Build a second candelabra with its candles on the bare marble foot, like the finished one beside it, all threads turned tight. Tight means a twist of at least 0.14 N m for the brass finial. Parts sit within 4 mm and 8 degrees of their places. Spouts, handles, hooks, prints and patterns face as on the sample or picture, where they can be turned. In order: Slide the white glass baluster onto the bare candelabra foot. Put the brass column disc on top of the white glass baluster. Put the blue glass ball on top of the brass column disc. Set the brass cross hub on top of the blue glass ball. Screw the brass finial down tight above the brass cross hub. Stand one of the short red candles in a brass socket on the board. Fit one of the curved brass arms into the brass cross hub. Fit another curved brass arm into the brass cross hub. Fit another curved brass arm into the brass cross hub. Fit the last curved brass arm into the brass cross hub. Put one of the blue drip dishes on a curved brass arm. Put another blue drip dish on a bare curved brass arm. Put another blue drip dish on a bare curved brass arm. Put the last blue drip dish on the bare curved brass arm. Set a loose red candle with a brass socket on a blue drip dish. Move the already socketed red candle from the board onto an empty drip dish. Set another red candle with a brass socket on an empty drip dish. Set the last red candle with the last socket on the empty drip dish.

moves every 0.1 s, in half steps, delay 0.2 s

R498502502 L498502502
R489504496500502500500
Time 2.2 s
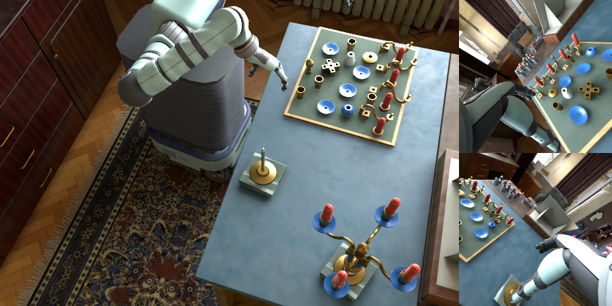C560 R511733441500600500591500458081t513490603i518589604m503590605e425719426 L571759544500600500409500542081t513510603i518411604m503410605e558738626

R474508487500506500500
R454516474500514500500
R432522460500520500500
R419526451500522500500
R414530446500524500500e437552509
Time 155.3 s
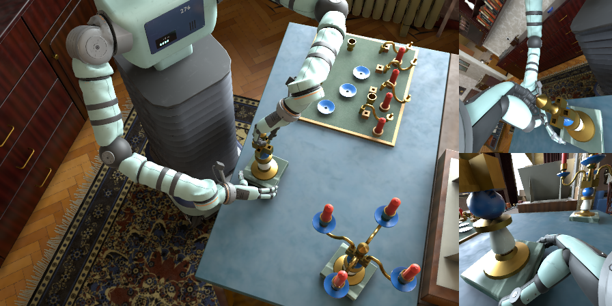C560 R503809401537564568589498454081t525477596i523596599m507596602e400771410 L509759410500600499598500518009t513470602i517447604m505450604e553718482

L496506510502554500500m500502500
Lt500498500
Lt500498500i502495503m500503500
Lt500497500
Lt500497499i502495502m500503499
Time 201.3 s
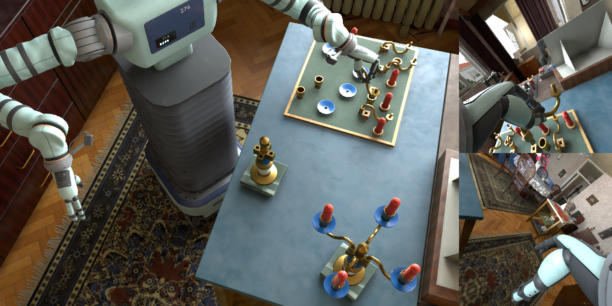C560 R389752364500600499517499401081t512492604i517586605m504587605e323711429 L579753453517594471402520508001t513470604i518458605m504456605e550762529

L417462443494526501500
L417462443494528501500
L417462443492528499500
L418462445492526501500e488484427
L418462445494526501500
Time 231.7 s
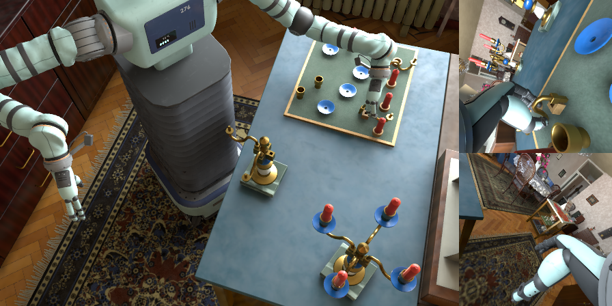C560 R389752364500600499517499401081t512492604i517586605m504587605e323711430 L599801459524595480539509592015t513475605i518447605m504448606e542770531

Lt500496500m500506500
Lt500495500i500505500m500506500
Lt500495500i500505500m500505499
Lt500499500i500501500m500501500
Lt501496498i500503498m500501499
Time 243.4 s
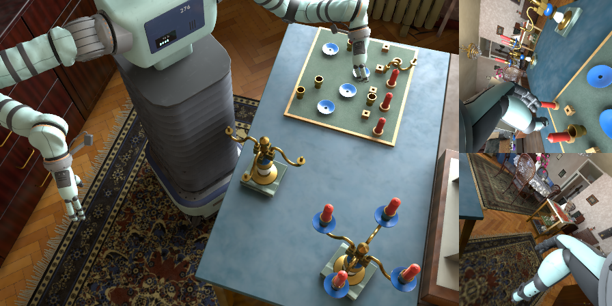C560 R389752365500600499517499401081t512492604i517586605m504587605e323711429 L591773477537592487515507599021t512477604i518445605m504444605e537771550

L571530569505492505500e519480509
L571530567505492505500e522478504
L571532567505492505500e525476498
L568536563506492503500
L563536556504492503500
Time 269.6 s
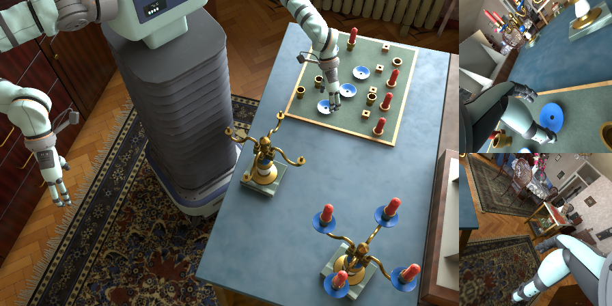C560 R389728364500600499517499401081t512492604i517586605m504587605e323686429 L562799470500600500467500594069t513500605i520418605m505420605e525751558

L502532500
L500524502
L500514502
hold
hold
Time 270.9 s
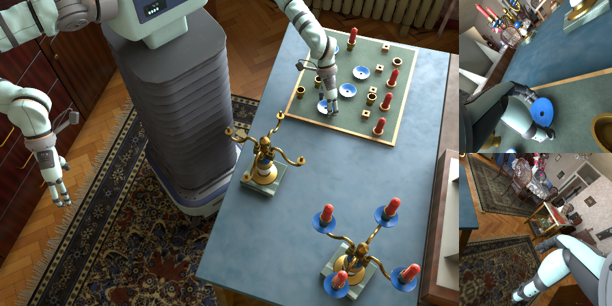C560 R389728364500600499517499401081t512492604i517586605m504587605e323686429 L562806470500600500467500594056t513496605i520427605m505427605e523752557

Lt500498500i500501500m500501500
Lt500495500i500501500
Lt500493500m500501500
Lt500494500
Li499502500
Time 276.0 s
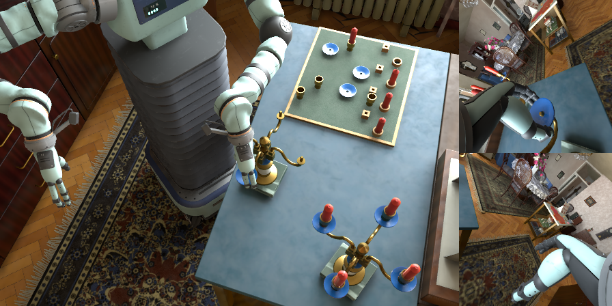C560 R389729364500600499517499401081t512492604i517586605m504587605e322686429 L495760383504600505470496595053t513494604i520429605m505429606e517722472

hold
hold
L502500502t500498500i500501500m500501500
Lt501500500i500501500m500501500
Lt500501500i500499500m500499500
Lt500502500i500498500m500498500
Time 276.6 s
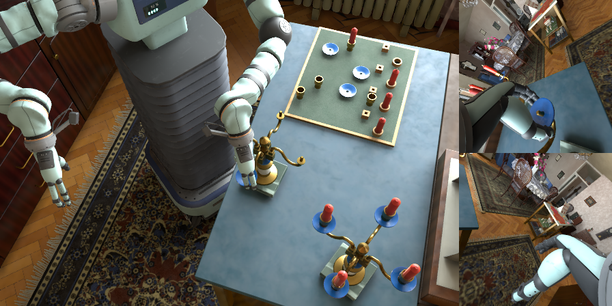C560 R389729364500600499517499401081t512492604i517586605m504587605e322686429 L495761383504600505470496595053t513495604i520429605m505429606e517723472

Lt500502500i500497500m500497500
Lt500503500i500497500m500496500
Lt500505500i500493500m500493500
hold
hold
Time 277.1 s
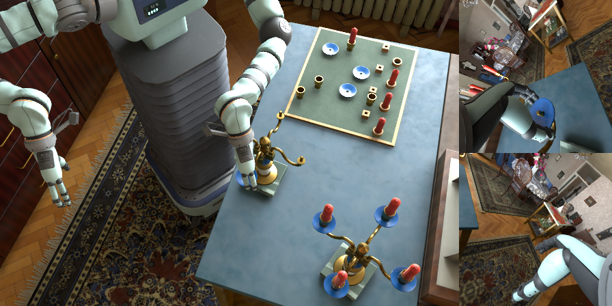C560 R389729364500600499517499401081t512492604i517586605m504587605e322686429 L495761383504600505470496595062t513498604i520425605m505424606e517723472

hold
L500490502
L500472502
L501448504
L507422509
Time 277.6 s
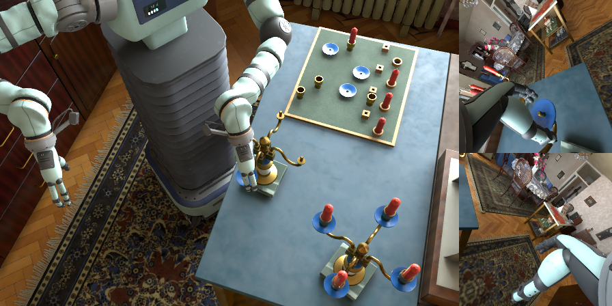C560 R389729364500600499517499401081t512492604i517586605m504587605e322686429 L495758383504600505470496595068t513501604i520420605m505420606e518722471

L522418526
L543436554e554488526
L560466573498500502500
L569498583
L572522586500498502500
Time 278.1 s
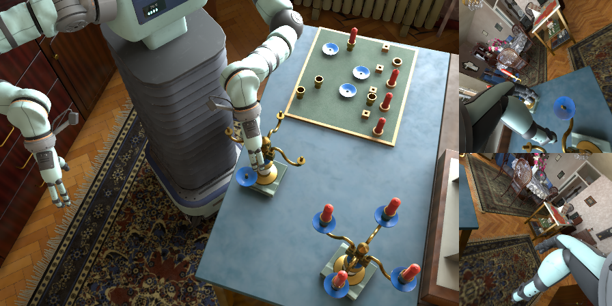C560 R389729364500600500517500401081t512492604i517586605m504587605e322686429 L503740393504600504470498595069t513501604i520420605m505420606e529719477

L570534585
L569540583
L567544581
L567546581500498500500
L569544583500498502500
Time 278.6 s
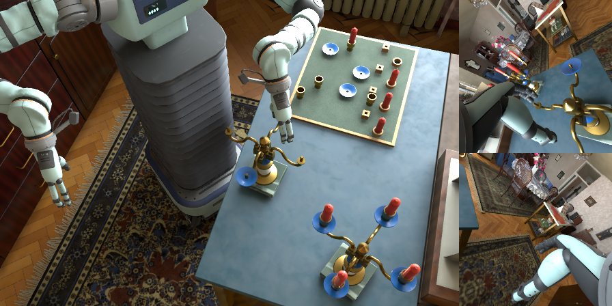C560 R389729364500600500517499401081t512492604i517586605m504587605e322686429 L522748415503600503469498595069t513501604i520420605m505420606e544728501

L569544583
L567544581
L567542579500498500500
L567542581
L567544581
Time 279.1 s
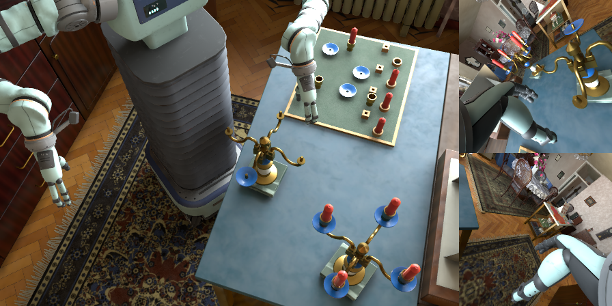C560 R389728364500600499517499401081t512492604i517586605m504587605e322686429 L541760437502600502468499595069t513501604i520420605m505420606e550731529

L567542581498500502500
L567542581
L567542581500498500500
L565544578500498500500e490478569
L565546578
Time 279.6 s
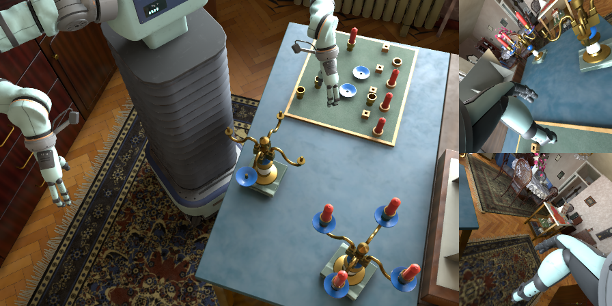C560 R389728364500600499517499401081t512492604i517586605m504587605e322686429 L559771459501600501468499595069t513501604i520420605m505420606e550726555

L565548578500498500500
L564552576
L559558571498500500500
L552566562498500500500
L539564545
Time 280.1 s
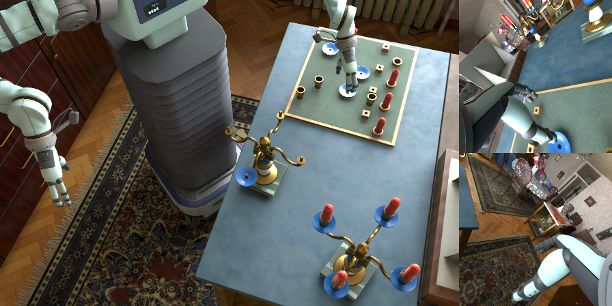C560 R389728365500600499517499401081t512492604i517586605m504587605e323686429 L577784480500600500467500594069t513501604i520420605m505420606e547721568

L520554526
L507538509
hold
hold
L498502502
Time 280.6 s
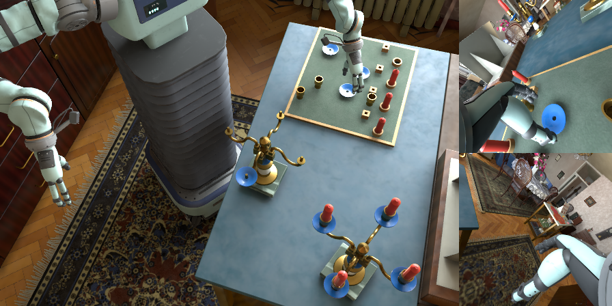C560 R389728365500600499517499401081t512492604i517586605m504587605e323686429 L583796486500600500467500594069t513501604i520420605m505420606e545725568

hold
hold
hold
L500502498
hold
hold
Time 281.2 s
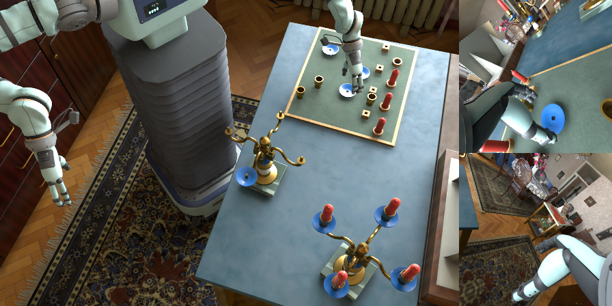C560 R389728365500600499517499401081t512492604i517586605m504587605e323686429 L582796486501600500467500594069t513501604i520420605m505420606e545725568

hold
L497514504
L497526506
L499534504500498502500
L500538502
L500532502
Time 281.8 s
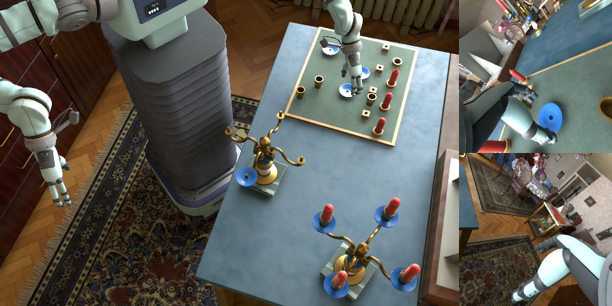C560 R389728365500600499517499401081t512492604i517586605m504587605e323686429 L582800487500600500467500594069t513501604i520420605m505420606e544727567

L500524500
L500514500
hold
hold
Lt500497500i500503500m500502500
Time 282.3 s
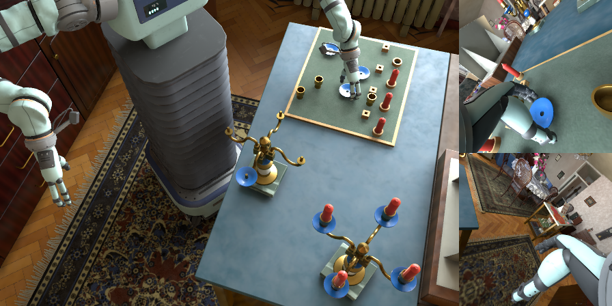C560 R389728365500600499517499401081t512492604i517586605m504587605e323686429 L582806487500600500466500594069t513501604i520420605m505420606e543730565

Lt500495500i500505500m500504500
Lt500495500i500505500m500504500
Lt500495500i500505500m500505500
Lt500495500i500505500m500505500
Lt500495500i500505500m500505500
Lt500495500i500505500m500505500
Lt500501500i501500500m500502500
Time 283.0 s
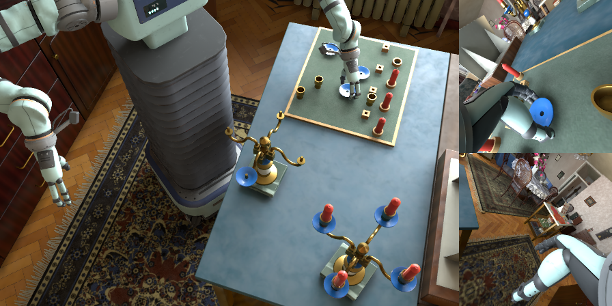C560 R389728365500600499517499401081t512492604i517586605m504587605e323686429 L582806487500600500466500594055t513494604i520428605m505427606e543730565

Lt500496500i500501500
Lt500495500i500501500
Lt500494500
Li500502500m500502499
L500498502
L500482502
L498464500i499503500
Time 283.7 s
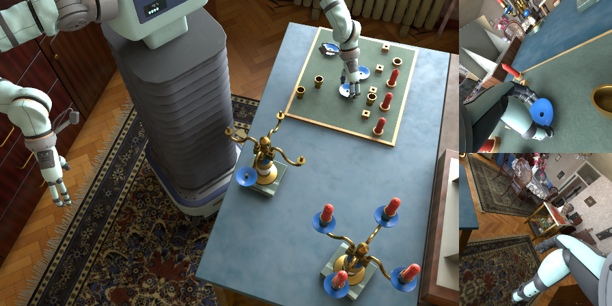C560 R389728365500600499517499401081t512492604i517586605m504587605e323686429 L582806487500600500466500594053t513493604i520429605m505428605e543730565

L483442495500504500500e506470525
L462426487500506500500
L441426479500508498500
L422436472500510500500
L412448466500514500500
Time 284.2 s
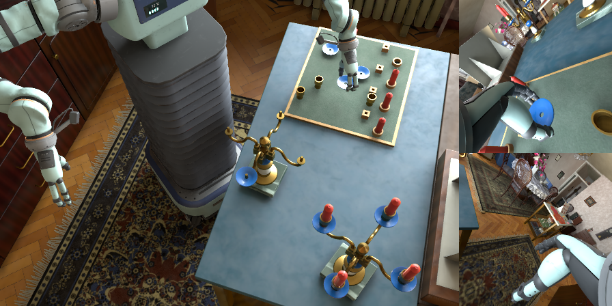C560 R389728365500600499517499401081t512492604i517586605m504587605e323686429 L574789484501600500470500595052t513493604i520429605m505428605e544723571

L407456465500514500500
L405462463498514500500
L403464461498514500500
L406466459500514500500
L408464456500514500500
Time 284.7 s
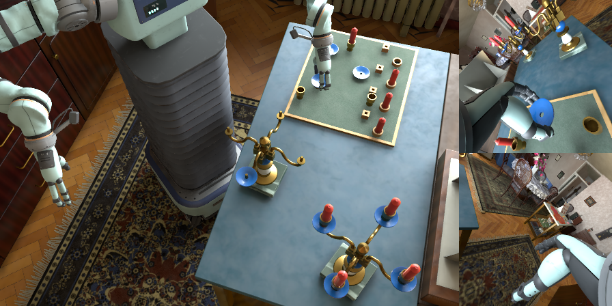C560 R389728365500600499517499401081t512492604i517586605m504587605e323686429 L549776474502600499482501598052t513493604i520429605m505428605e544724570

L409464452500516502500e508532444
L411466450500516502500
L414466446500514500500
L417464443500514500500
L419464439500514500500
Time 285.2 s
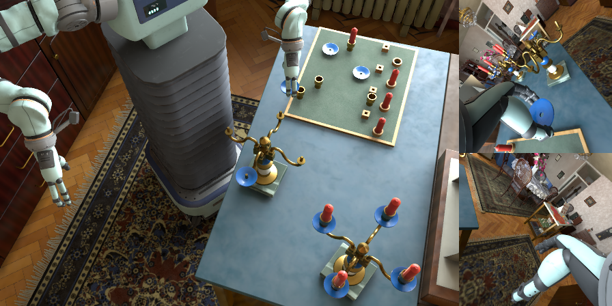C560 R389728364500600499517499401081t512492604i517586605m504587605e323686429 L524766460503600500495501600052t513493604i520429605m505428605e546733553

L422464436500514500500
L422466434500514500500
L425466432498514500500e482506381
L427466430498514500500e474500384
L427468430498514500500
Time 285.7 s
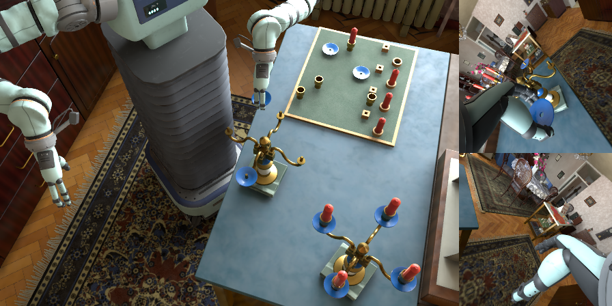C560 R389729364500600499517499401081t512492604i517586605m504587605e323686429 L502756441504600499509500600052t513493604i520429605m505428605e544738522

L429472433498514500500
L434480438500512500500
L451496453500508502500
L472510473498506502500
L490510490
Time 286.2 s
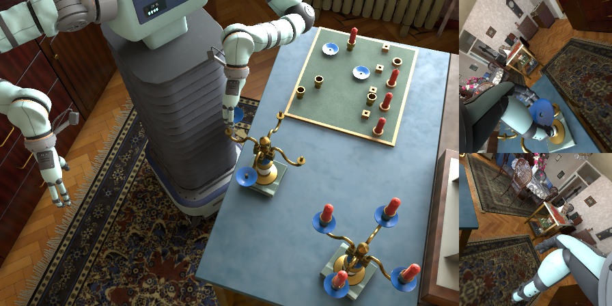C560 R389729364500600500517500401081t512492604i517586605m504587605e323686429 L484750423504600500520500598052t513493604i520429605m505428605e535735496

hold
hold
hold
hold
L500502502
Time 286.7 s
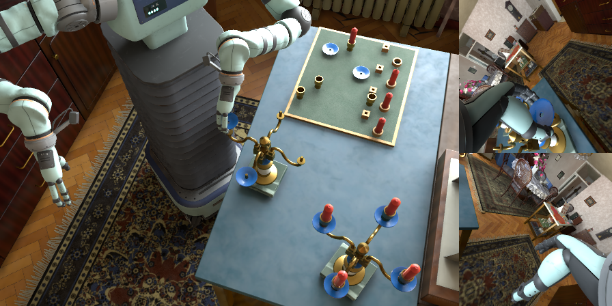C560 R389728364500600499517499401081t512492604i517586605m504587605e322686429 L483751422504600498521501598052t513493604i520429605m505428605e534736495

L500510502502500502500
L500524498507500505500
L500528498508500503500
L500522500
L500518502
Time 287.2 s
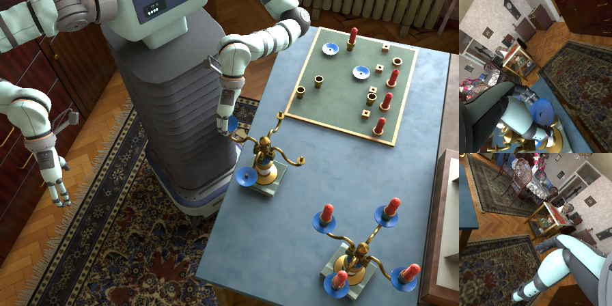C560 R389729364500600499517499401081t512492604i517586605m504587605e322686429 L482755421502600502521497598052t513493604i520429605m505428605e533737495

L500520502
L502522502
L502520502
L502514502
hold
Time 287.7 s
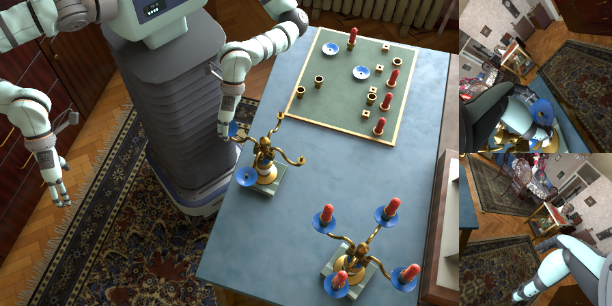C560 R389729364500600499517499401081t512492604i517586605m504587605e322686429 L482760421502600503521497598052t513493604i520429605m505428605e532739497

hold
hold
hold
L502502502
L501502504
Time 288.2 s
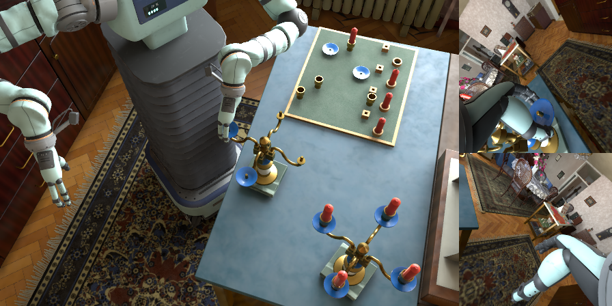C560 R389729364500600499517499401081t512492604i517586605m504587605e323686429 L482760421502600503521497598052t513493604i520429605m505428605e532739498

hold
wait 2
Lt501498500i500501500m500501500
Lt500501500i500501500m500501500
Li500499500m500499500
Lt500501500i500498500m500498500
